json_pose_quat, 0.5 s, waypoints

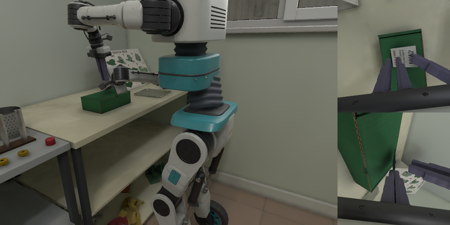R 493 -17 897, 74 -57 -35, 42 -2 91, 0. L 555 -23 929, 0 -17 -98, -100 3 0, 12. Base. Camera -336 837 1143, 47 -82 -33, -87 -50 -1
{"right": {"position": [0.493, -0.017, 0.897], "rotation": [0.538, 0.688, 0.450, 0.188], "gripper": 0.000}, "left": {"position": [0.555, -0.023, 0.929], "rotation": [0.062, 0.693, -0.716, 0.061], "gripper": 0.012}, "base": [0.000, 0.000, 0.000]}

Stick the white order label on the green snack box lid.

{"right": {"position": [0.492, -0.005, 0.890], "rotation": [0.536, 0.688, 0.451, 0.190]}, "left": {"position": [0.554, -0.021, 0.924], "rotation": [0.054, 0.694, -0.716, 0.054]}}
